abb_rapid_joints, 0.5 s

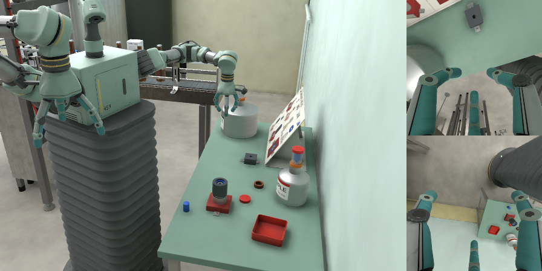R joints -2 133 17 105 -81 110 77, 344 -391 1282, 0 0 -100, 0 100 0, 142, tips 0 -82 147, 71 41 147, -71 41 147. L joints 123 99 -121 120 -132 115 -76, 294 508 993, 0 1 -100, 50 -87 0, 54, tips 0 35 146, 30 -18 146, -31 -18 146. Torso joints 419. Base. Camera 1044 -887 1680, -47 75 -46, 84 54 1
T_ROB_R: MoveAbsJ [-1.9,132.6,17.3,105.0,-80.9,109.9,77.2], vmax, fine, tool0;
T_ROB_R: g_MoveTo 142.1;
T_ROB_R: Set_thumb [0.0,-81.8,146.7];
T_ROB_R: Set_index [70.7,40.8,146.7];
T_ROB_R: Set_middle [-70.7,40.8,146.7];
T_ROB_L: MoveAbsJ [122.6,99.0,-120.5,119.7,-131.9,114.8,-76.3], vmax, fine, tool0;
T_ROB_L: g_MoveTo 54.2;
T_ROB_L: Set_thumb [0.0,34.9,146.4];
T_ROB_L: Set_index [30.2,-18.0,146.1];
T_ROB_L: Set_middle [-30.5,-17.6,146.1];
Set_torso [419.1];
Set_base [0.0,0.0,0.0];

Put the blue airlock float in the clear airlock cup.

T_ROB_R: MoveAbsJ [-1.8,132.7,17.3,104.8,-80.8,110.1,76.9], vmax, fine, tool0;
T_ROB_L: MoveAbsJ [111.2,78.8,-126.1,132.9,-124.6,90.3,-32.9], vmax, fine, tool0;
T_ROB_L: g_MoveTo 54.1;
T_ROB_L: Set_thumb [0.0,34.3,146.1];
T_ROB_L: Set_index [30.0,-17.9,146.0];
T_ROB_L: Set_middle [-30.6,-17.5,145.9];
Set_torso [417.7];
Set_base [-0.1,0.1,0.0];
